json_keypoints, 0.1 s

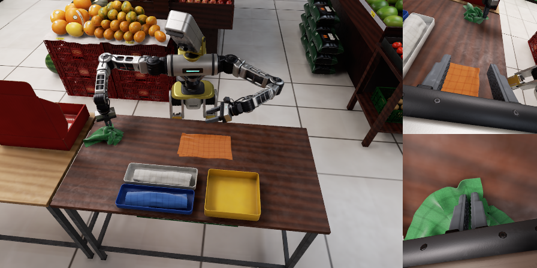R 263 -510 15, 0 0 -100, -33 94 0, 6. L 429 72 225, -12 -90 -42, -99 13 0, 60. Base. Camera 1448 -10 1159, -69 3 -72, 4 100 0
{"right": {"points": [262.9, -510.0, 135.1, 267.5, -522.4, 15.2, 258.8, -497.7, 15.1]}, "left": {"points": [443.1, 179.7, 275.5, 389.2, 77.0, 224.9, 468.8, 66.8, 224.6]}, "base": [0.0, 0.0, 0.000]}

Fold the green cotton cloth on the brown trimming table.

{"right": {"points": [263.0, -510.7, 132.1, 267.0, -522.0, 12.1, 259.3, -500.1, 12.1]}, "left": {"points": [443.2, 179.3, 275.3, 389.3, 76.6, 224.7, 468.9, 66.3, 224.4]}}
